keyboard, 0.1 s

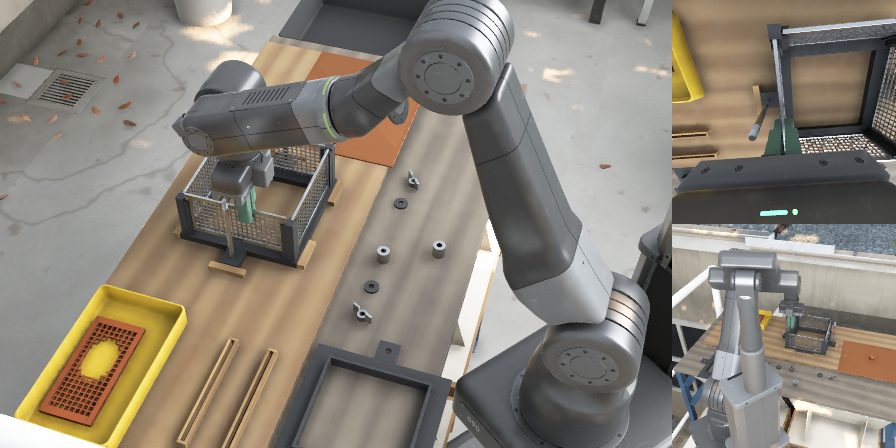R -143 941 902, 0 100 0, 32 0 95, 3. Camera 1894, -1 73 68, 100 1 0

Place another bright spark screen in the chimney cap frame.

> f3 x3
